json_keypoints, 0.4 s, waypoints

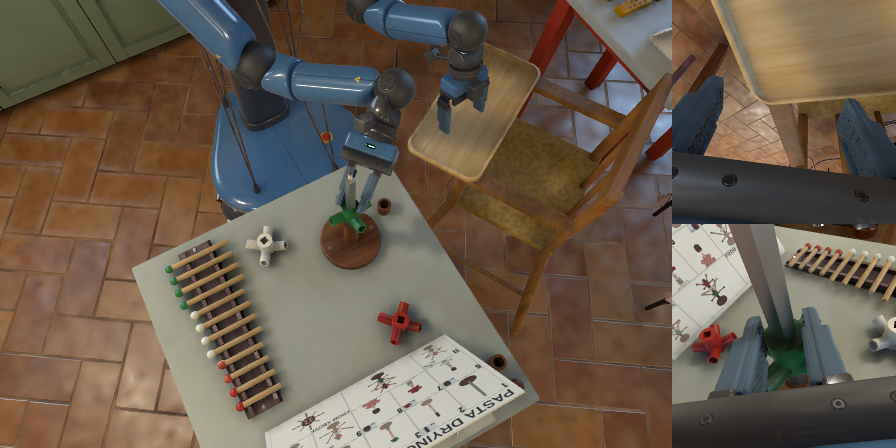R 637 -64 991, 57 -73 -37, -79 -62 -1, 31. L 513 297 847, 26 -1 -97, -12 99 -4, 94. Base. Camera 980 -258 1859, -34 16 -93, 48 88 -3
{"right": {"points": [567.9, 23.5, 1034.7, 656.9, -48.6, 990.7, 616.7, -80.0, 990.4]}, "left": {"points": [481.8, 297.8, 963.0, 506.3, 353.6, 844.9, 519.8, 240.5, 849.3]}, "base": [0.0, 0.0, 0.000]}

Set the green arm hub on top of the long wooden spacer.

{"right": {"points": [567.4, 23.9, 999.9, 654.6, -49.4, 955.6, 618.1, -78.0, 955.4]}, "left": {"points": [481.7, 297.9, 963.0, 506.1, 353.7, 844.9, 519.7, 240.6, 849.3]}}
